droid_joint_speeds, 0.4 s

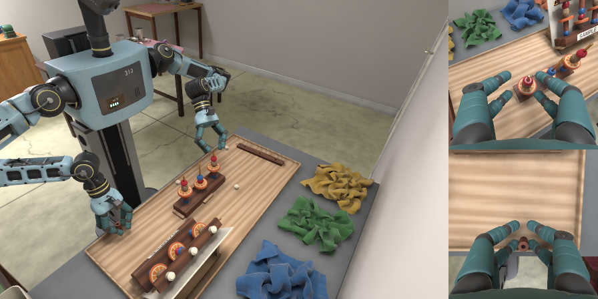R joints 21 82 -42 138 53 -70 148, 387 -280 41, 34 0 -94, 0 -100 0, 10, tips 19 -13 131, 19 13 131, -19 15 132, -19 -15 132. L joints 48 50 -54 136 41 -75 134, 468 82 164, 62 -35 -70, -49 -87 0, 37, tips 19 26 131, 19 -26 131, -19 -27 131, -19 27 131. Torso joints 658. Base. Camera 910 -486 736, -45 64 -63, 81 59 2

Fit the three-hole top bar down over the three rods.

[0.28, -0.25, 0.14, 0.05, 0.21, -0.47, -0.09, 0.90, 0.000, 0.000, 0.000, 0.000, 0.000, 0.000, 0.000, -0.005, -0.002, 0.000, 0.004, -0.001, 0.08, 0.26, 0.23, -0.18, 0.61, -0.37, -0.07, 0.67, 0.000, 0.000, 0.000, 0.000, 0.000, 0.000, 0.000, 0.000, 0.000, 0.000, 0.000, 0.000, 0.000, 0.000, 0.000, 0.000]
